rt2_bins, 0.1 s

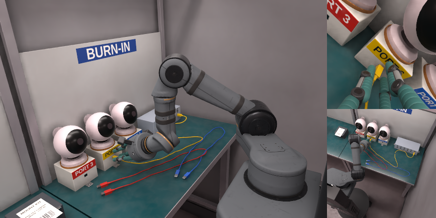R 658 -13 58, 87 -4 -49, 49 -2 87, 25. Base. Camera -14 594 593, 54 -76 -36, -83 -56 -5

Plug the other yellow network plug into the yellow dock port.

0 128 128 128 128 128 128 192 128 128 128
